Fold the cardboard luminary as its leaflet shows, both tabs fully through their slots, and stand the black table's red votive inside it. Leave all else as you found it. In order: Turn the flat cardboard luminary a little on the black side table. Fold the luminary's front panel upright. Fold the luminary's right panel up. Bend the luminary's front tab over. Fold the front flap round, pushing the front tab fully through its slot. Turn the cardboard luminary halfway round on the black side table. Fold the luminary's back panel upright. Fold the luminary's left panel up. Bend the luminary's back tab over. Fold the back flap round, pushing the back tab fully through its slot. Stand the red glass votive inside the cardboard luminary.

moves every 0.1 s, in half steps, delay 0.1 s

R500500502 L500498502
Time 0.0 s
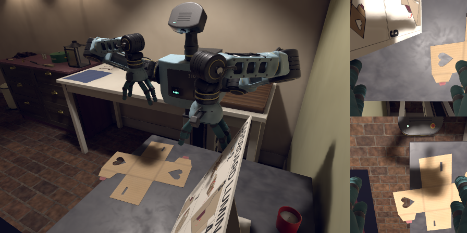C528 R460589456500600500589500454112t519434631i519566631m481566631r481434631e405548508 L518590374500600500411500546112t519566631i519434631m481434631r481566631e582548414

R500496502 L500496502
R500486502e500486498 L500486502e498486498
R500470502e500472498 L501470504e498472498
R501452504e500454498 L501452504e498454498
R501438504e502444500 L501436504e496444501
R501430504e502440500 L501428504e494440501
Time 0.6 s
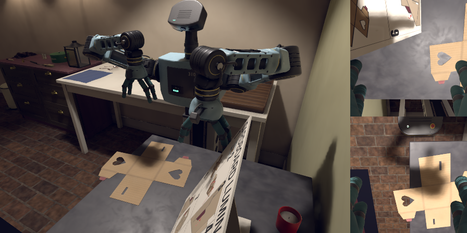C528 R460586456500600500589500454112t519434631i519566631m481566631r481434631e405545508 L518587374500600500411500546112t519566631i519434631m481434631r481566631e582545414

R500432502e502440498 L500432502e494440501
R500436502e502442498 L500436502e496442499
R500440502e500442498 L500440502e496442499
R500440502e500442498 L500440502e498442498
R503438504e500440498 L501438504e498440498
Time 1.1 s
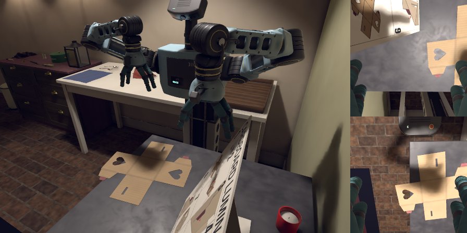C528 R460573456500600500589500454112t519434631i519566631m481566631r481434631e406534508 L518574374500600500411500546112t519566631i519434631m481434631r481566631e582533414

R503438504e500440498 L501438504e498438498
R501440504e500438498 L501438504e498438498
R500438502e500438498 L500438502e498438498
R500440502e500438500 L500440502e498438498
R500446502e500442498 L500446502e500442498
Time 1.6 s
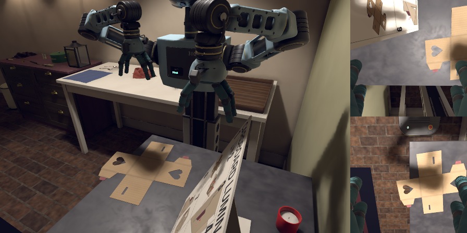C528 R460561456500600500589500454112t519434631i519566631m481566631r481434631e405522508 L518563374500600500411500546112t519566631i519434631m481434631r481566631e582522414

R501460504e498452498 L503460504e500452498
R501476504 L503476504
hold
hold
hold
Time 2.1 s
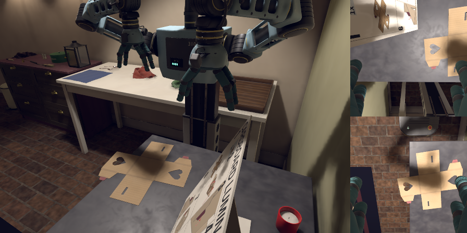C528 R460554457500600500589500454112t519434631i519566631m481566631r481434631e405513508 L518555374500600500411500546112t519566631i519434631m481434631r481566631e582513414

hold
B500498502
B499492509
B499484518
B499476528
B499468536
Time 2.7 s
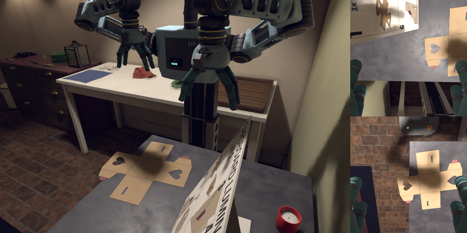C528 R460554456500600500590500456112t519434631i519566631m481566631r481434631e403513507 L520556375500600500410500544112t519566631i519434631m481434631r481566631e582513417

B498461544
B498454552
B498448559
B499443566
B499439571
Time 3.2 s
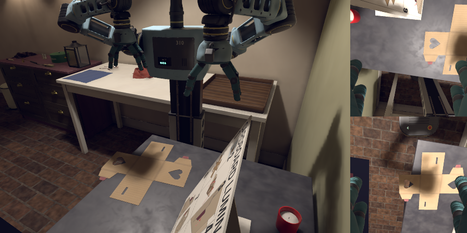C528 R451554456500600500596500471112t519434631i519566631m481566631r481434631e388513497 L524555386500600500404500529112t519566631i519434631m481434631r481566631e579513438

B499435575
L496498501 B499432578
B500430580
B500429581
B499429581
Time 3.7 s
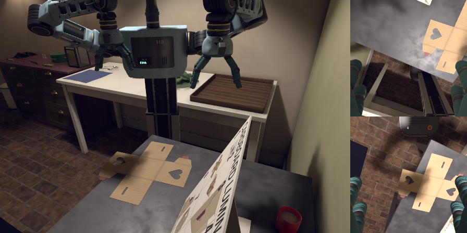C528 R439554453500600500600500498112t519434631i519566631m481566631r481434631e368513475 L528555405500600500400500502112t519566631i519434631m481434631r481566631e568513469

B499430579
B499432577
B499435574
B499440570
B499444564
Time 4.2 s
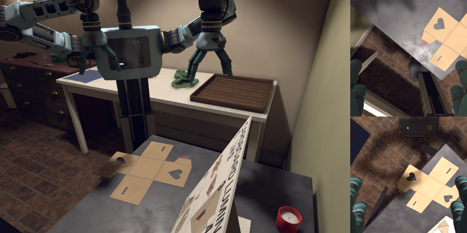C528 R427554447500600500597500525112t519434631i519566631m481566631r481434631e353513448 L526555424500600500403500475112t519566631i519434631m481434631r481566631e547513497

B499450557
B499456550
B499463543
B498470534
B498478525
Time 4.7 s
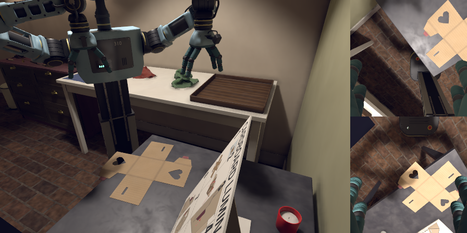C528 R420554440500600500590500544112t519434631i519566631m481566631r481434631e347513427 L522555437500600500410500456112t519566631i519434631m481434631r481566631e528513513

R503498506 B499486516
hold
hold
hold
hold
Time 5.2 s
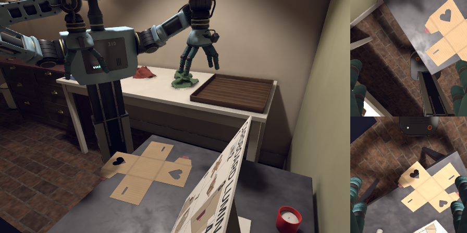C528 R419554438500600500588500548112t519434631i519566631m481566631r481434631e347513421 L520555441500600500412500452112t519566631i519434631m481434631r481566631e522513517

hold
hold
hold
hold
hold
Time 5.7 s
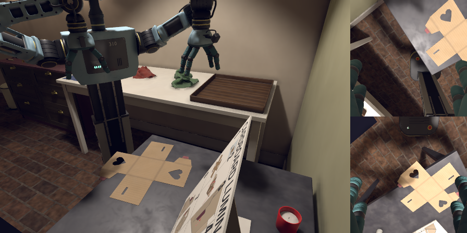C528 R419554438500600500588500548112t519434631i519566631m481566631r481434631e346513421 L521555441500600500412500452112t519566631i519434631m481434631r481566631e523513517

hold
R499506496502500498500t500512500i500488500m500488500r500512500 L492506500498514502500t500488500i500512500m500512500r500488500
R500514490503498495500 L483514497499528504500
R503524483505498493500t500511500i500489500m500489500r500511500 L472528493498550511500t500489500i500511500m500511500r500489500
R504530477504498491500t500510499i500490499m500490499r500510499 L461538489498570513500t500489499i500510499m500510499r500490499
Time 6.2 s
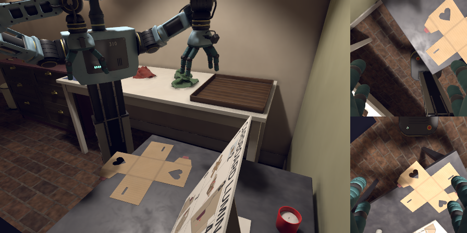C528 R420555438501600501587499548099t519443632i519558632m481558632r481442632e346514421 L520556441499600500410499456100t519557632i519442632m481442632r481559632e523514517

R507536472506498489500t500511500i500490500m500490500r500510500 L454548484499588516500t500489500i500511500m500511500r500489500
R508542466506498487500t500511500i500489500m500489500r500511500 L448554481500600520500t500489500i500511500m500511500r500489500e500530467
R509548462509496484500t500512500i500489500m500489500r500511500 L445558480500606522500t500488500i500512500m500512500r500488500e496532456
R508554458509496482500t500512500i500489500m500489500r500511500 L443560480502610522500t500488500i500511500m500511500r500489500e490532447
R510558455511496482500t500511500i500489500m500489500r500511500 L441562479506610521500t500488500i500511500m500511500r500489500e482534436
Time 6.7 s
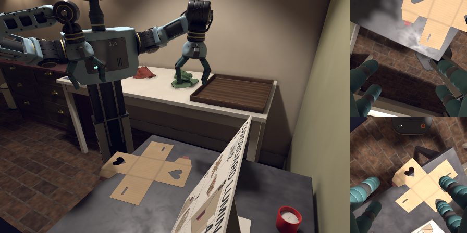C528 R422562432508600505586491550070t519458631i519544631m481544631r481456631e342520419 L512565438489599503401489510070t519542631i519456631m481456631r481544631e523519512

R509560453510496480500t500512500i500489500m500489500r500511500 L441562479510610520500t500488500i500512500m500512500r500488500
R511562451510496480500t500512500i500488500m500488500r500512500 L439562479514612518500t500488500i500512500m500512500r500488500
R513562451510496480500t500512500i500488500m500488500r500512500 L439562479516612517500t500488500i500512500m500512500r500488500
R513562451511496482500t500513500i500487500m500487500r500513500 L439562479517612515500t500489500i500512500m500512500r500488500
R511562451511496482500t500506500i500487500m500487500r500513500 L439562479519612513500t500495500i500512500m500512500r500488500e435538415
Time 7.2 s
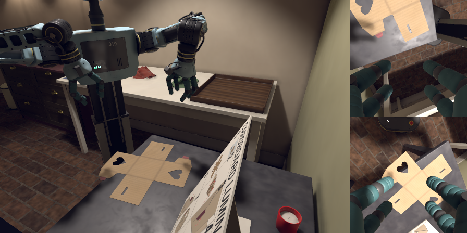C528 R424573423520597513583476551036t519476631i519528632m481528632r481472632e337529418 L501577434485597521435474572035t519524631i519472631m481472631r481528631e519526499

R511562451511496482500t500506500i500494500m500494500r500506500 L439562479520612508500t500496500i500506500m500506500r500494500e423530415
R511562453510496480500i500494500m500494500r500506500 L437562481519612505500t500499500
R511562451510496480500t500504499i500495498m500495498r500505498 L437562481521610502500t500494499i500506498m500506498r500494498
R513562453510496480500t500509497i500487495m500487495r500513495 L437560481520610498500t500499500i500502500m500502500r500498500
R513562453511496482500t500501500i500498500m500498500r500502500e505528495 L437562481522610496500
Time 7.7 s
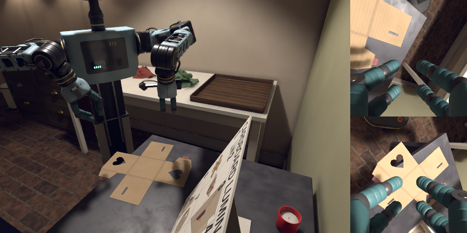C528 R427585413531592522577462551015t519485631i519516631m481516631r481484631e335537418 L490589429502592539501461592018t519516631i519482631m481482631r481518631e505532483

R515562452511496482500i500500501m500500501 L438560483519612492500
R515562452511496482500r500496502 L436562486518612488500e419520460
R515562452511496482500 L436562486516612487500
R514562455511496482500t500499500 L438562485513612483500
R514560455511496482500 L438562485511612484500
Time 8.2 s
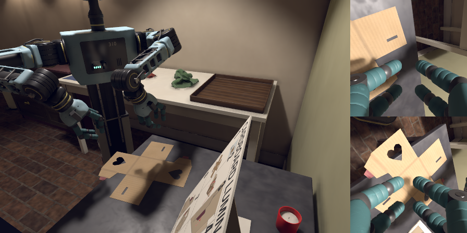C528 R430597403541586530570449550010t519487631i519513631m481513631r481486631e337543416 L478601425537585537558448563016t519516631i519484631m481484631r481516631e490537473

R514556457511498484500 L441560487508612480500e452510485
R513552461509498484500 L441560489506610480500e457502488
R512546465508498486500 L445558490505604481500e462496491
R511540471506498489500 L450552493503596481500e474506493
R508534476506498491500 L458544494501580486500e489516496
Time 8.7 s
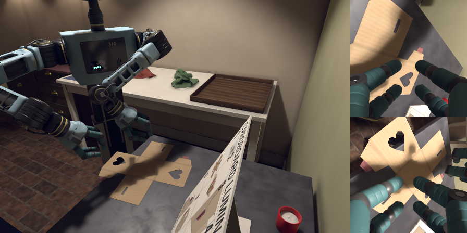C528 R432608395550578538563438547011t519486631i519513631m481513631r481486631e341551415 L467613421564577504577436507016t519516631i519484631m481484631r481516631e480538470

R506526480505498493500 L467534498500562490500e500520498
R506518489503500495500 L479522498499540494500
hold
hold
L499500504
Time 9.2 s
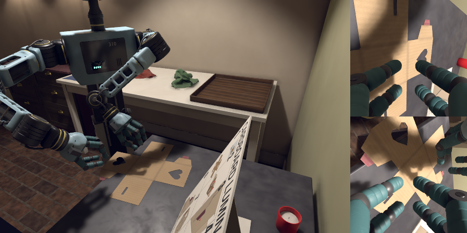C528 R434613391553574541559433545011t519486631i519513631m481513631r481486631e345555414 L461619419566572478568431477016t519516631i519484631m481484631r481516631e479541470

hold
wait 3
R501496504 L503498504
R501496506 L503496506
hold
hold
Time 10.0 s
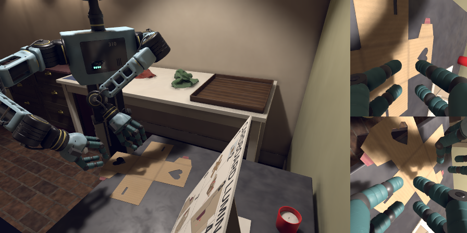C528 R434613391553574541559433545011t519486631i519513631m481513631r481486631e345555414 L461619420566572477568431477016t519516631i519484631m481484631r481516631e479541470

hold
hold
L500508502
L500518502e500526498
L498534502e502542498
Re504500499 L500548500e498552498
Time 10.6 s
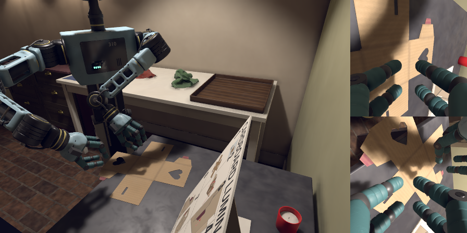C528 R434613391553574541559433545011t519486631i519513631m481513631r481486631e345555414 L461620420566572477568430477016t519516631i519484631m481484631r481516631e479541470

L498560500e496562501
L498566498e490568502
L498564500e491572504
L498558500e493568507
L501546504e493554505
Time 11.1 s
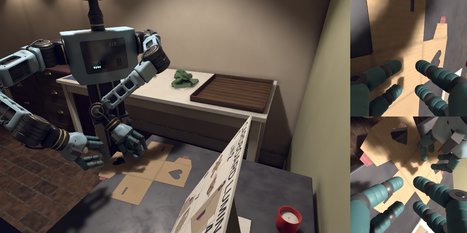C528 R434613391553574541559433545011t519486631i519513631m481513631r481486631e345554414 L461632419566572478568431477016t519516631i519484631m481484631r481516631e479553470

L501534504e495538505
L501522504
L501516504
hold
hold
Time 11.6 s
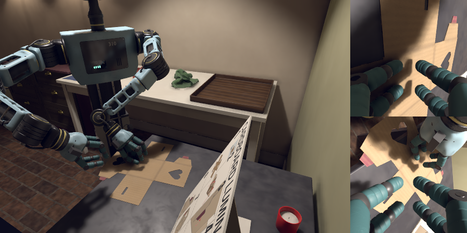C528 R434613391553574541559433545011t519486631i519513631m481513631r481486631e345554414 L461638419566572477568431477014t519516631i519486631m481486631r481516631e478560471

hold
Li500496501m500496501
hold
R502498502 Li500495501m500495501
hold
L501502508500502500500i500494502m500494502
L501500514500504500500
L503500518500510500500i500493502m500493502
L504500520500516500500
